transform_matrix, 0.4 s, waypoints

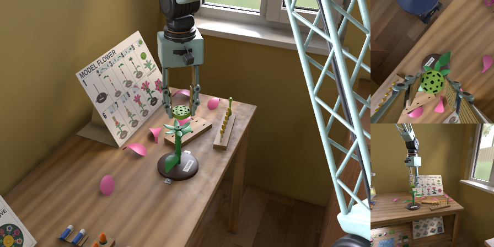R 606 -438 235, -2 -1 -100, 84 55 -2, 56. Base. Camera 181 591 943, 31 -77 -57, -93 -38 1
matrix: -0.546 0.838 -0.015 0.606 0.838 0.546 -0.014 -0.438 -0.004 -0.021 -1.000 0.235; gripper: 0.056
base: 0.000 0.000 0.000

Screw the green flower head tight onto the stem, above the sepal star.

matrix: -0.565 0.825 0.001 0.614 0.825 0.565 0.000 -0.434 0.000 0.001 -1.000 0.213; gripper: 0.047
